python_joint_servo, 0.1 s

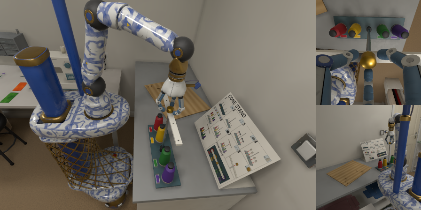R joints 19 9 -14 95 3 77 83, 411 -208 1176, 0 1 -100, -44 -90 -1, 38, tips 0 -28 146, 24 13 145, -23 13 146. Torso joints 578. Base. Camera 274 -671 1603, 13 74 -66, 99 -10 9
arm.servo_j([0.330, 0.153, -0.240, 1.651, 0.048, 1.347, 1.446])
arm.gripper.move(0.038)
arm.move_thumb(0.000, -0.028, 0.146)
arm.move_index(0.024, 0.013, 0.145)
arm.move_middle(-0.023, 0.013, 0.146)
torso.move(0.578)
base.move(0.000, 0.000, 0.000)

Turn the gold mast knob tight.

arm.servo_j([0.330, 0.153, -0.240, 1.649, 0.048, 1.349, 1.446])
arm.gripper.move(0.042)
arm.move_thumb(0.000, -0.029, 0.147)
arm.move_index(0.026, 0.014, 0.146)
arm.move_middle(-0.025, 0.015, 0.146)
